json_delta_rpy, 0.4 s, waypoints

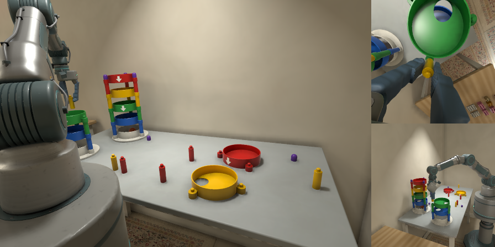R 488 520 253, 0 1 -100, -62 78 0, 20. Base. Camera -181 -462 397, 86 43 -28, 43 -90 -6

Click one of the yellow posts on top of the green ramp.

{"arm": {"position": {"x": 2.5, "y": 0.6, "z": -10.8}, "rotation": {"roll": -0.2, "pitch": 0.4, "yaw": 0.0}, "grip": 0.00}, "base": {"forward": -0.1, "left": 0.3, "turn_left": 0.0}}
